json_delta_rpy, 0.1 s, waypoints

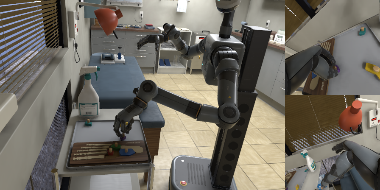R 479 -45 1130, 24 80 -54, 97 -18 17, 96, tips 17 -13 122, 29 106 124, 6 107 125, -18 107 121. L 501 505 860, 3 2 -100, -70 -71 -4, 22, tips 17 -28 123, 25 -66 124, 6 -66 124, -13 -40 67. Camera 333 1336 1414, 10 -91 -40, -99 -14 6

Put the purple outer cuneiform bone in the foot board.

{"right": {"position": {"x": -0.2, "y": -0.1, "z": 0.0}}, "left": {"position": {"x": -0.1, "y": 0.3, "z": -4.3}, "thumb": {"thumb_x": 0.1, "thumb_y": 0.5, "thumb_z": 0.0}, "index": {"index_x": -0.4, "index_y": -0.1, "index_z": 0.0}, "middle": {"middle_x": 0.0, "middle_y": -0.1, "middle_z": 0.0}, "ring": {"ring_x": -0.2, "ring_y": -0.4, "ring_z": -0.4}}}
